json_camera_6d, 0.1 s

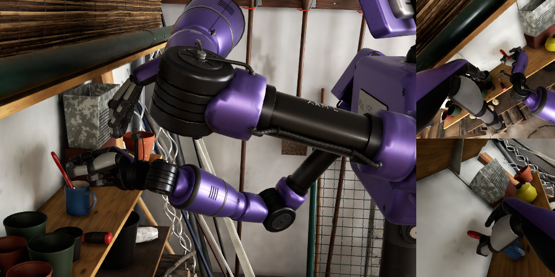R -443 84 1577, -99 11 -3, -5 -24 97, 19, tips 29 50 196, 29 114 198, 11 76 128, -17 70 112, -38 71 101. L -131 -24 1300, -3 97 25, 100 5 -6, 168, tips 26 18 216, 37 -182 218, 7 -183 219, -22 -184 213, -49 -181 180. Camera 657, 3 -97 -25
{"right": {"position": [-0.443, 0.084, 1.577], "rotation": [-0.097, -0.964, -0.249, -0.053, -0.245, 0.968], "gripper": 0.019, "thumb": [0.029, 0.050, 0.196], "index": [0.029, 0.114, 0.198], "middle": [0.011, 0.076, 0.128], "ring": [-0.017, 0.070, 0.112], "little": [-0.038, 0.071, 0.101]}, "left": {"position": [-0.131, -0.024, 1.300], "rotation": [0.073, -0.248, 0.966, 0.997, 0.051, -0.062], "gripper": 0.168, "thumb": [0.026, 0.018, 0.216], "index": [0.037, -0.182, 0.218], "middle": [0.007, -0.183, 0.219], "ring": [-0.022, -0.184, 0.213], "little": [-0.049, -0.181, 0.180]}}

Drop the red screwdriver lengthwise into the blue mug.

{"right": {"position": [-0.443, 0.084, 1.577], "rotation": [-0.097, -0.964, -0.249, -0.053, -0.245, 0.968], "gripper": 0.018, "thumb": [0.029, 0.051, 0.196], "index": [0.029, 0.113, 0.198], "middle": [0.011, 0.076, 0.130], "ring": [-0.017, 0.070, 0.114], "little": [-0.037, 0.070, 0.102]}, "left": {"position": [-0.131, -0.024, 1.300], "rotation": [0.073, -0.248, 0.966, 0.997, 0.051, -0.062], "gripper": 0.168, "thumb": [0.026, 0.018, 0.216], "index": [0.037, -0.182, 0.218], "middle": [0.007, -0.183, 0.219], "ring": [-0.022, -0.184, 0.213], "little": [-0.049, -0.181, 0.180]}}
